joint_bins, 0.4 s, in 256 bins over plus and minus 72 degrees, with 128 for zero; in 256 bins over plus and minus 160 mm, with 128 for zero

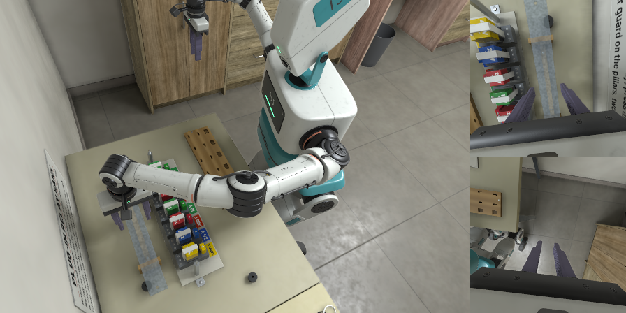R joints 150 79 -122 115 -69 110 22, 335 -390 193, 0 0 -100, 25 -97 0, 31. L joints 107 25 -116 57 -67 84 -48, 604 238 77, 0 0 -100, 96 26 0, 68. Torso joints 217. Base. Camera 479 678 952, -20 -57 -80, -97 21 10

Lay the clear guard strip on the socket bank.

128 128 128 128 128 128 128 61 125 128 128 129 127 125 129 135 128 128 128 128
